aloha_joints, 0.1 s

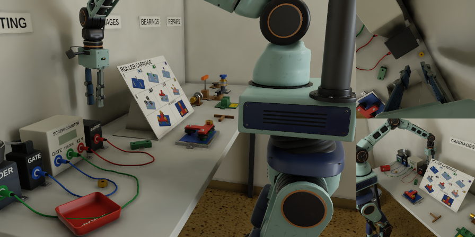R joints -6 58 -34 69 34 57 74, 662 -137 953, 9 -2 -100, 96 -26 9, 36. Torso joints 431. Base. Camera -19 826 1206, 34 -90 -28, -94 -35 -3
[-0.101, 1.014, -0.585, 1.208, 0.596, 0.995, 1.293, 0.26, 0.431, 0.000, 0.000, 0.000]

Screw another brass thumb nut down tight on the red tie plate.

[-0.054, 1.090, -0.552, 1.086, 0.598, 1.010, 1.250, 0.26, 0.431, 0.000, 0.000, 0.000]
